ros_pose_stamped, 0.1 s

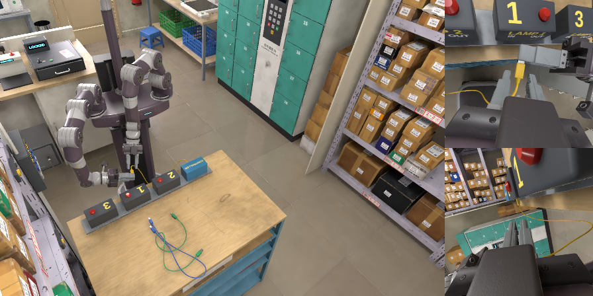R 389 -119 110, 14 96 -25, -4 -25 -97, 7. L 338 -101 133, 45 -29 -85, -15 -96 25, 30. Base. Camera 1492 -250 1358, -61 37 -70, 48 88 5
right_pose: {position: {x: 0.3891, y: -0.1194, z: 0.1096}, orientation: {x: -0.789, y: 0.060, z: -0.043, w: 0.611}}
right_gripper: {position: 0.0068}
left_pose: {position: {x: 0.3381, y: -0.1005, z: 0.1326}, orientation: {x: 0.960, y: -0.040, z: 0.240, w: 0.140}}
left_gripper: {position: 0.0298}
base: {forward: 0.0000, left: 0.0000, turn_left: 0.000}

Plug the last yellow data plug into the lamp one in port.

right_pose: {position: {x: 0.3892, y: -0.1193, z: 0.1096}, orientation: {x: -0.788, y: 0.060, z: -0.043, w: 0.611}}
right_gripper: {position: 0.0001}
left_pose: {position: {x: 0.3465, y: -0.1058, z: 0.1197}, orientation: {x: 0.959, y: -0.037, z: 0.244, w: 0.138}}
base: {forward: -0.0001, left: 0.0000, turn_left: 0.000}
